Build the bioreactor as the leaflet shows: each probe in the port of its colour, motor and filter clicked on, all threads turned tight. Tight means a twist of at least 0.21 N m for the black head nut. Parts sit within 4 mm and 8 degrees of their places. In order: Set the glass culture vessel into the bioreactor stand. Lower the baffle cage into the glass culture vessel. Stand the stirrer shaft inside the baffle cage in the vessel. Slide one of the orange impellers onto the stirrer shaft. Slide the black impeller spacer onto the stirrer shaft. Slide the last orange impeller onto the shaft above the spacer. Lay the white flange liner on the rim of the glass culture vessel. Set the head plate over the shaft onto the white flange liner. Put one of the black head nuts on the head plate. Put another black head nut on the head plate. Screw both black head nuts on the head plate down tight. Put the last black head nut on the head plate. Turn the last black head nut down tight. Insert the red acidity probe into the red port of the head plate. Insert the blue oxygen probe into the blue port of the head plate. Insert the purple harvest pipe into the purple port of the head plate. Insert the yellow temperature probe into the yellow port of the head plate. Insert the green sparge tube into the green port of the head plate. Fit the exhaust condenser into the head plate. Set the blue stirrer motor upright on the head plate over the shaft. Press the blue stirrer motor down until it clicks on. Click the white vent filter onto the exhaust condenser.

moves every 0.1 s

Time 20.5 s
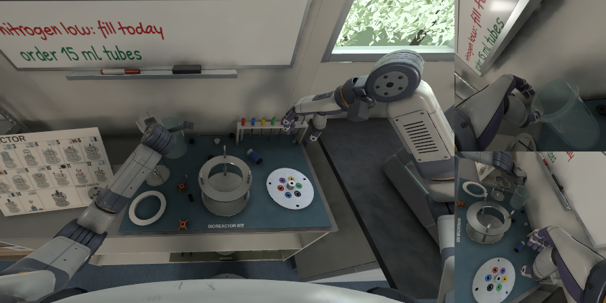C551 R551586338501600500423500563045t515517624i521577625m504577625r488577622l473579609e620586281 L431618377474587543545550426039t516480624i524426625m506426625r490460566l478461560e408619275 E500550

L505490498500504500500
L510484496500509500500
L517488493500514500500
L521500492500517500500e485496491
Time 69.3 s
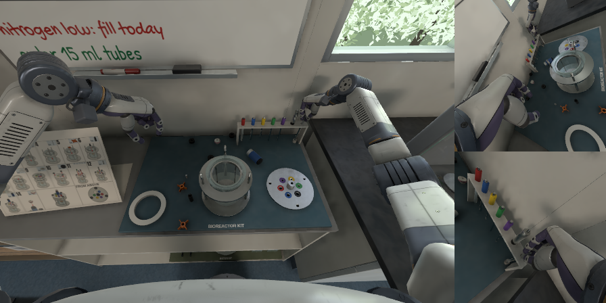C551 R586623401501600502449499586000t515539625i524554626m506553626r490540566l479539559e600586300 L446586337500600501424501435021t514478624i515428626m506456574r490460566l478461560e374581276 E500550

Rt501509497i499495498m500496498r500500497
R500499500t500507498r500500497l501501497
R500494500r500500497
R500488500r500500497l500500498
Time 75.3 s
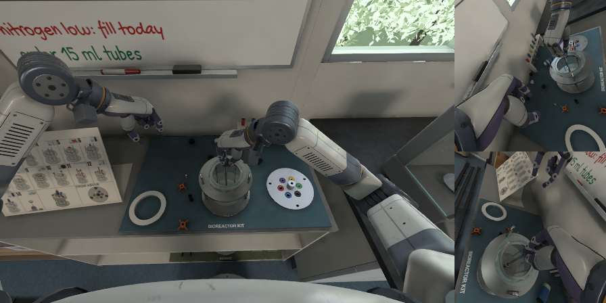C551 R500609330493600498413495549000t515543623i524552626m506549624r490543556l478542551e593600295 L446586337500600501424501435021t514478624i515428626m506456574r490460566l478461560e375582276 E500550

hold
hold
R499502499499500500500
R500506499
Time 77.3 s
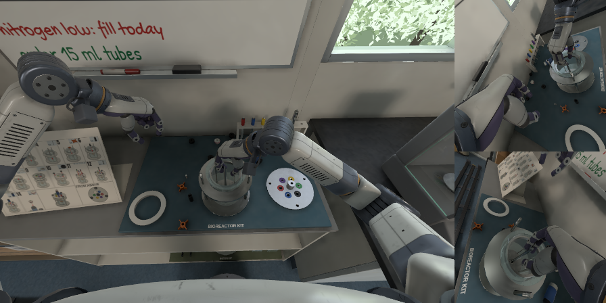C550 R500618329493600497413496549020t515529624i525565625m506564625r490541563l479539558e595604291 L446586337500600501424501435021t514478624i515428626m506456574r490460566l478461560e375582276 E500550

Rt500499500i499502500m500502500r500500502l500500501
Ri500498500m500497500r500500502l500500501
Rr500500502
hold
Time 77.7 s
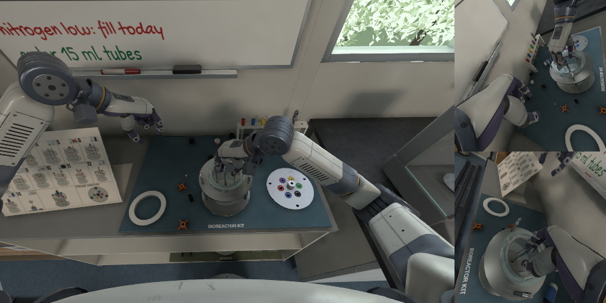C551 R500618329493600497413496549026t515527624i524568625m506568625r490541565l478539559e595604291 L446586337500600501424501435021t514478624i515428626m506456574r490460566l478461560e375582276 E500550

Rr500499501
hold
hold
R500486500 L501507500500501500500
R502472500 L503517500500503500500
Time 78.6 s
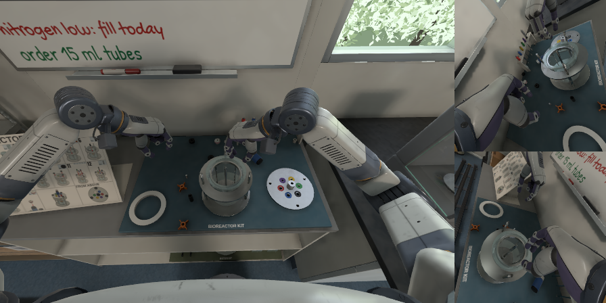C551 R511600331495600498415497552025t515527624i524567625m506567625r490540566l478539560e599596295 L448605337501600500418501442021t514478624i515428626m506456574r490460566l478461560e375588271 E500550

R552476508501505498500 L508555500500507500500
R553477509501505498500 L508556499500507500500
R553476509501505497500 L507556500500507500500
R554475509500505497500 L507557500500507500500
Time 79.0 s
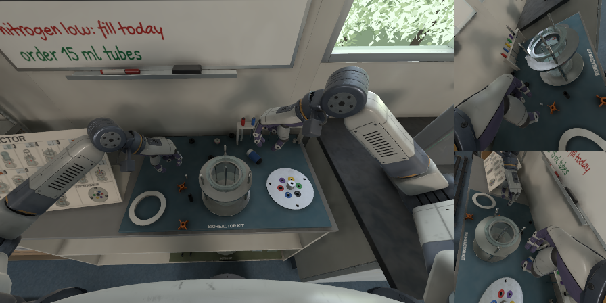C551 R531591334498600500419498558025t515527624i524567625m506567625r490540566l478539560e612588289 L451626337501600500413501450021t514478624i515428626m506456574r490460566l478461560e377595266 E500550

R553476509500505497500 L507555500500507500500
R551479509500505498500 L507554500501506501500
R539491507501504498500 L505546500501505501500
R525503504501503499500 L503534500
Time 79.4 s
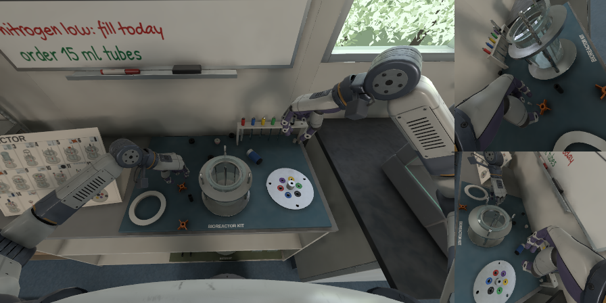C551 R549585337500600500422500563025t515527624i524567625m506567625r490540566l478539560e621582282 L453646337500600500410500457021t514478624i515428626m506456574r490460566l478461560e381602264 E500550

R511508502 L501519500500501500500
R504504501 L501508500
hold
hold
hold
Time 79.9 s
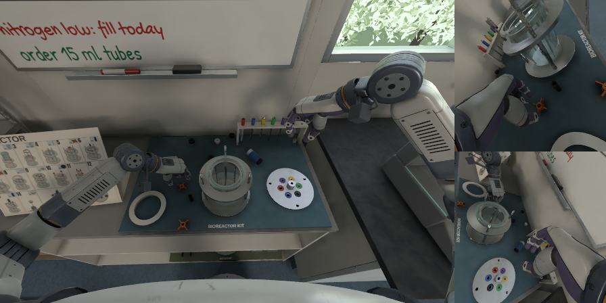C551 R551586338500600501423500563025t515527624i524567625m506567625r490540566l478539560e623582279 L454649337500600500410500457021t514478624i515428626m506456574r490460566l478461560e382604263 E500550

L500508499
L500516499
L500523499
L500521500500500499500
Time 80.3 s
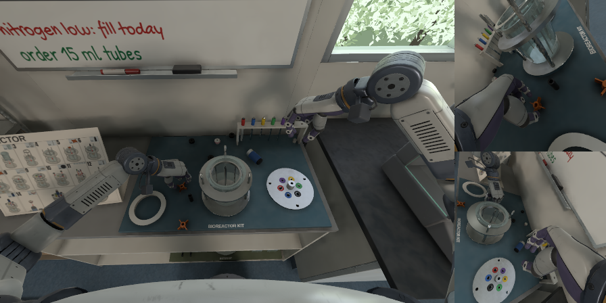C551 R551587338500600501423500563025t515527624i524567625m506567625r490540566l478539560e623582279 L454653336500600500410500457021t514478624i515428626m506456574r490460566l478461560e383606263 E500550

L500514500
hold
hold
Lt501494500i500506500
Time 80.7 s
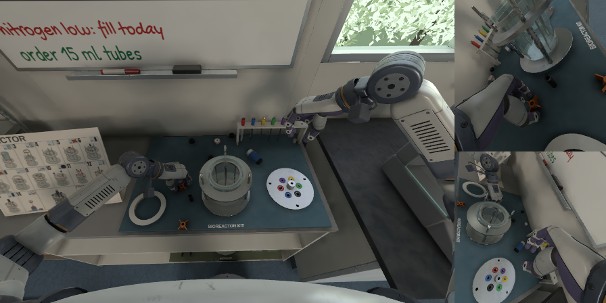C551 R551587338500600501423500563025t515527624i524567625m506567625r490540566l478539560e623582279 L454658336501600500410501457021t515478624i515428626m506456574r490460566l478461560e384607262 E500550

hold
Li500506500
Lt500496500i500506500
Lt500496500i500506500
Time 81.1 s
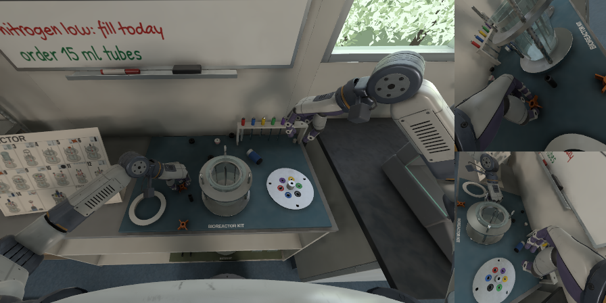C551 R551587338500600501423500563025t515527624i524567625m506567625r490540566l478539560e623582279 L454658336501600500410501457011t515472624i515436626m506457574r490460566l478461560e384607262 E500550

Li500506500
Lt500496500i501506500
Lt500496500i501507500
Lt500497499i501505498
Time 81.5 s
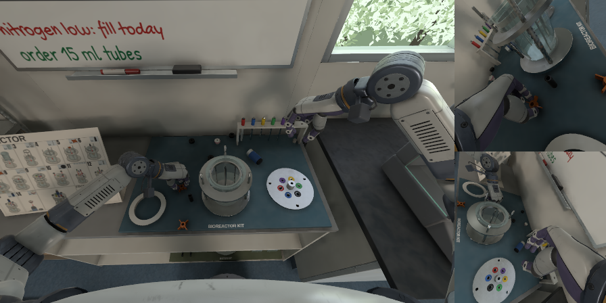C551 R551587338500600501423500563025t515527624i524567625m506567625r490540566l478539560e623582279 L454657336501600500410501457006t515470625i516440627m506457574r490460566l478461560e384607262 E500550

Lt500491497i501509496m500500498r500500497l501500498
Lt501486495i502514494m500500497
Lt501485495i502513495m500500497r500500497l501500497
Lm500500497r500500497l501500497
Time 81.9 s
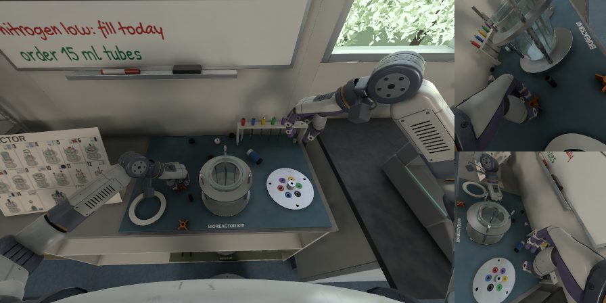C551 R551587338500600501423500563025t515527624i524567625m506567625r490540566l478539560e623582279 L454658336501600500410501457005t515469624i516441625m506456571r490460563l479461557e384607262 E500550

Lm500500497r500500497
Lm500500497r500500497l500500498
Lt502486496m500500497r500500497l500500498
hold
Lm500500497r500499497l500499498
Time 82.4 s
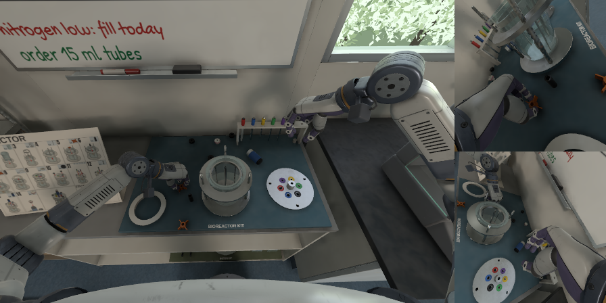C551 R551587338500600501423500563025t515527624i524567625m506567625r490540566l478539560e623582279 L454658336501600500410501457005t515469624i516441625m507456567r490460559l479461554e384607262 E500550

L500497500
L500492500m500500497l500499498
L499482500
L499471500m500499498r499499499l500499499
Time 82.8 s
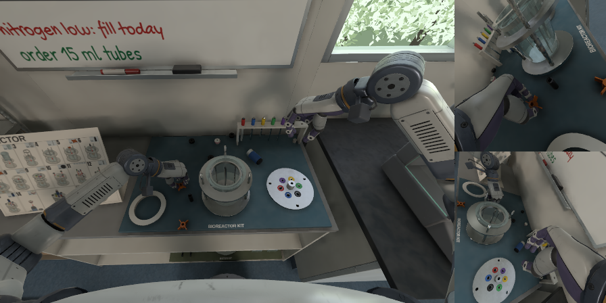C551 R551587338500600501423500563025t515527624i524567625m506567625r490540566l478539560e623582279 L454653336501600500410501457005t515469624i516441625m507456564r490459557l479459552e383606262 E500550

L500462500
L500456500
L500455500m500500499r500498499
L499454500
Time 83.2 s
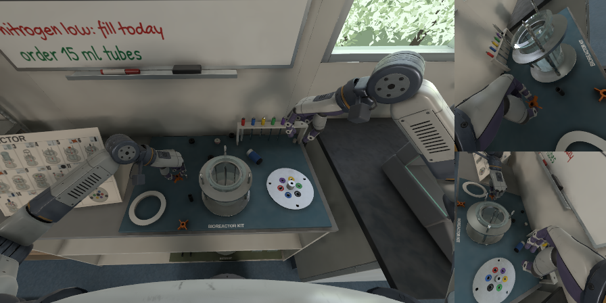C551 R551587338500600501423500563025t515527624i524567625m506567625r490540566l478539560e623582279 L454637336501600501410501457006t515469624i516441625m507455563r490458556l478459551e380601265 E500550

L502455501
L505455503
L515458508499501500500
L528462514500502500500
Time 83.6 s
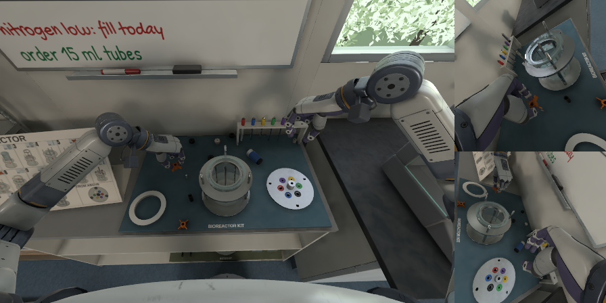C550 R551586338500600501423500563025t515527624i524567625m506567625r490540566l478539560e623582279 L457620338501600500409501458005t515469624i516441625m507455563r490457556l478459551e380597271 E500550

L542466517500503500500
L550469514500503500500
L553470505500503500500
L553471494500503500500
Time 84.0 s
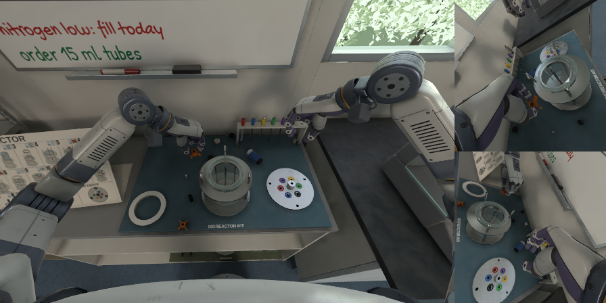C551 R551587338500600501423500563025t515527624i524567625m506567625r490540566l478539560e623582279 L476608342501600500408501461005t515469624i516441625m507455563r490457556l478459551e393596288 E500550

L552473484
L551475476500502500500
L546484474500502500500
L537499477500502500500
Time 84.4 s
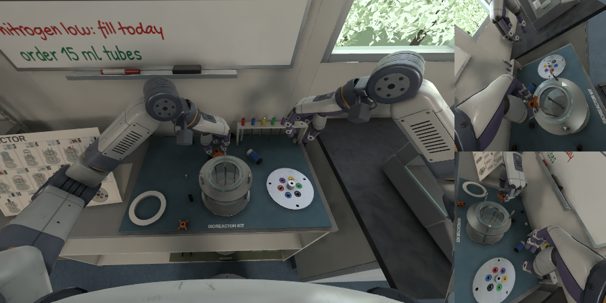C551 R551587338500600501423500563025t515527624i524567625m506567625r490540566l478539560e623582279 L492600335500600500407500464005t515469624i516441625m507455563r490457556l478459551e406595299 E500550

L526514484
L513525492
L503523498
L499515500
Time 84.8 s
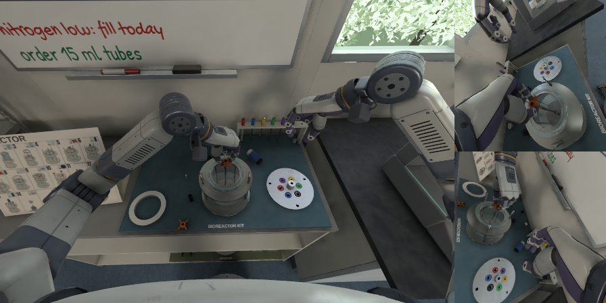C551 R551587338500600501423500563025t515527624i524567625m506567625r490540566l478539560e623582279 L499608330500600500407500464005t515469624i516441625m507455563r490457556l478459551e409599298 E500550

hold
hold
hold
L500502499
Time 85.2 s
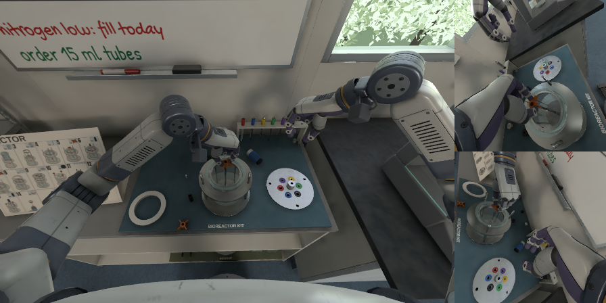C551 R551587338500600501423500563025t515527624i524567625m506567625r490540566l478539560e623582279 L499608330500600500407500465005t515469624i516441625m507455563r490457556l478459551e409600298 E500550

L500505498
L500508498
L500509499
L500511499
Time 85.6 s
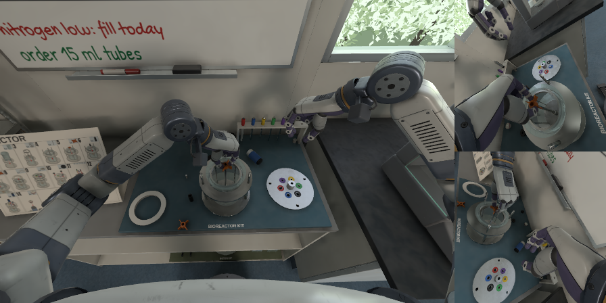C551 R551587338500600501423500563025t515527624i524567625m506567625r490540566l478539560e623582279 L499611330500600500407500464005t515469624i516441625m507455563r490457556l478459551e409601296 E500550

L500513500
L500517500
L500518500
L500513500
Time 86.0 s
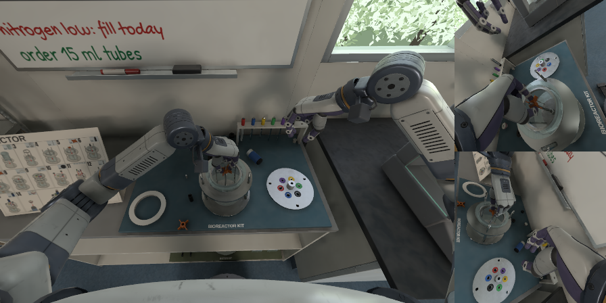C551 R551587338500600501423500563025t515527624i524567625m506567625r490540566l478539560e623582279 L499618330500600500407500465005t515469624i516441625m507455563r490457556l478459551e408603294 E500550

L500505500501500501500
Lt503486496i502513496
hold
hold
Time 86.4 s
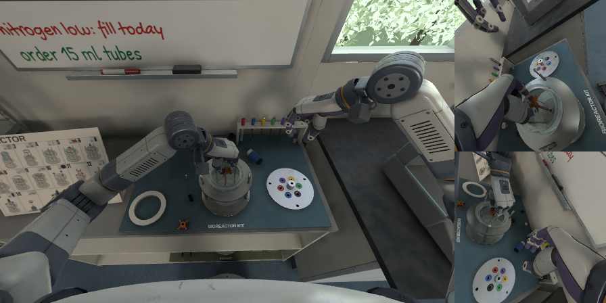C551 R551587338500600501423500563025t515527624i524567625m506567625r490540566l478539560e623582279 L499618330499600501407500465005t517468624i516441626m507455563r490457556l478459551e408604293 E500550

Lt500493498i501507498
Lt499500500i500501500
Lt499503500i500498500
Lt499504500i499496499
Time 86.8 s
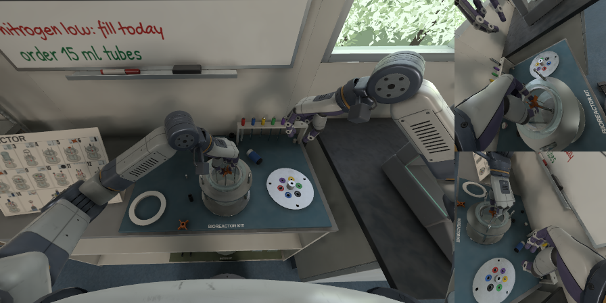C551 R551587338500600501423500563025t515527624i524567625m506567625r490540566l478539560e623582279 L499618330499600501407500465008t516470624i515439626m507455563r490457556l478459551e408604293 E500550

Lt500507500i500491499m500500502r500501502l500501502
Lt499506500m500503504r500503503l500501504
Lt500503500m500501507r500501505l500501503
Lm500500506r500501503l501501505
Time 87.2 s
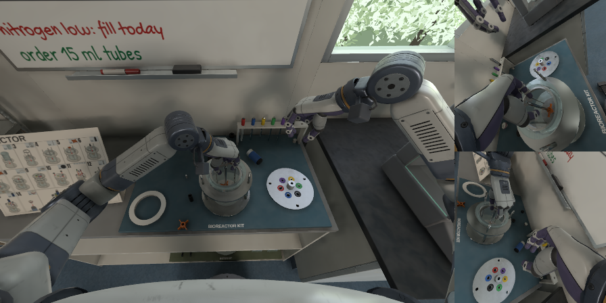C551 R551587338500600501423500563025t515527624i524567625m506567625r490540566l478539560e623582279 L499618330499600501407500465017t515476624i515431625m507457568r490459560l478460555e408604293 E500550

Lt500499500m499500506l501501504
Lm499500505r500499504l501501504
Lm500500502r500499504
Lm500499502
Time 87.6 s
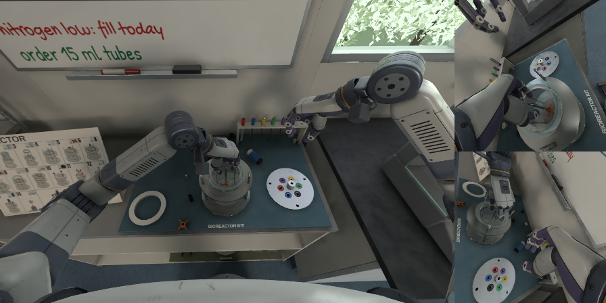C551 R551587338500600501423500563025t515527624i524567625m506567625r490540566l478539560e623582279 L499618330499600501407500465017t516475624i516430625m506457573r490458564l479461559e408604293 E500550

Lr500501502
L500498500
L500486500
L500472500r500501501
L499457501499500499500
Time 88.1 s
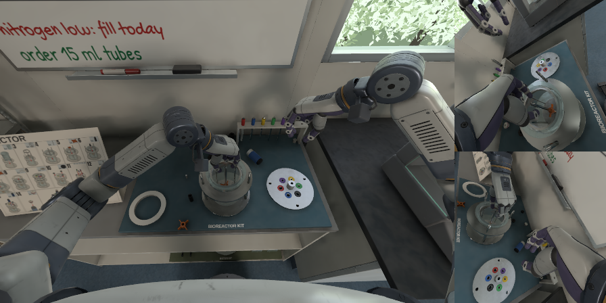C551 R551587338500600501423500563025t515527624i524567625m506567625r490540566l478539560e623582279 L499615330499600501407500464017t516475624i516430625m506456574r490459566l479461559e408602295 E500550

L494453503t499502500i499499500
L479469511496498498500
L463494518493495498500
L451516517491494496500
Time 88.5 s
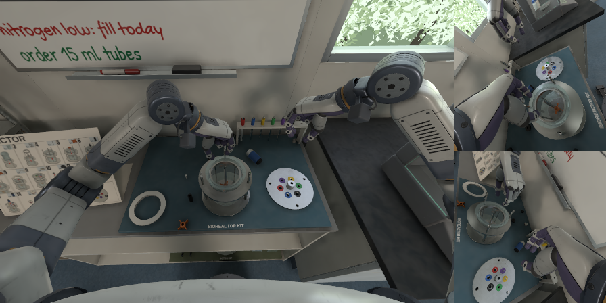C551 R551587338500600501423500563025t515527624i524567625m506567625r490540566l478539560e623582279 L492602333502600496407500462019t515477624i515429625m506456574r490460566l479461559e405596298 E500550

L448524510490493495500
L451527496490493495500
L455527483491493496500
L462527474492494496500
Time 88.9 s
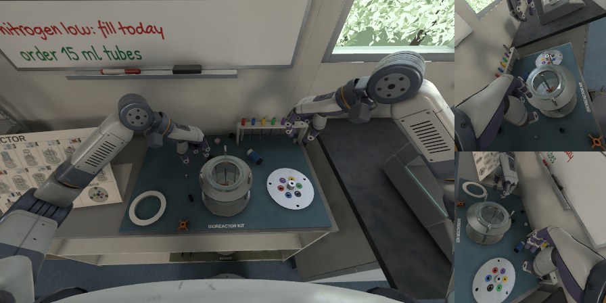C551 R551587338500600501423500563025t515527624i524567625m506567625r490540566l478539560e623582279 L474611333509598484411501454020t515477624i515429625m506456574r490460566l479461559e391599283 E500550

L468528471493495497500e470506453
L478530478495497498500
L488532487
L496534495499500499500
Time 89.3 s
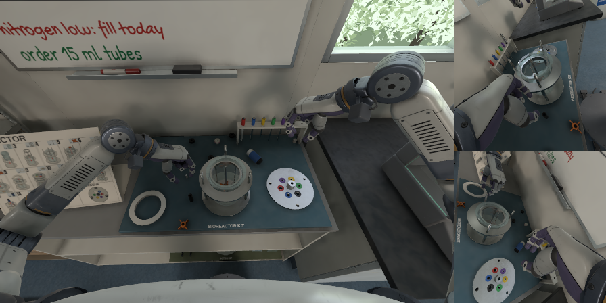C550 R551586338500600501423500563025t515527624i524567625m506567625r490540566l478539560e624582279 L465621324513597478414501449020t515477624i515429625m506456574r490460566l479461559e382601269 E500550

L499535499
L500535500
L500535500
L500534500
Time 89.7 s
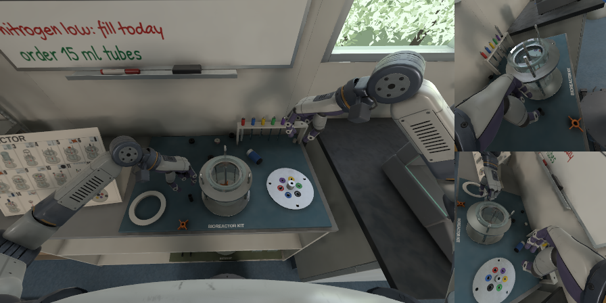C551 R551586338500600501423500563025t515527624i524567625m506567625r490540566l478539560e623582279 L464636323514596478414501450020t515477624i515429625m506456574r490460566l479461559e383605264 E500550

L501530500
L500519500
L500508500
L500501500
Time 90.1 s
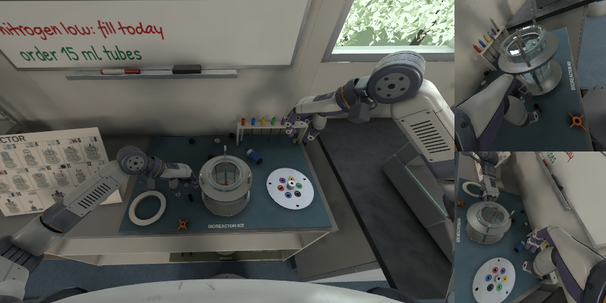C551 R551586338500600501423500563025t515527624i524567625m506567625r490540566l478539560e623582279 L464644323514596478414501450020t515477624i515429625m506456574r490460566l479461559e384607262 E500550

hold
hold
L501508500500499501500
L502517500
L502523500
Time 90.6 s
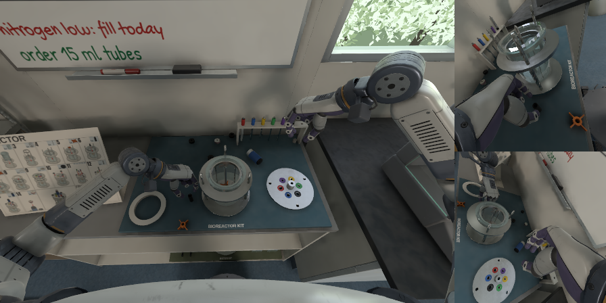C551 R551586338500600501423500563025t515527624i524567625m506567625r490540566l478539560e623582279 L465647323513597478414500449020t515477624i515429625m506456574r490460566l479461559e384608261 E500550

L500522500
L499515500
hold
hold
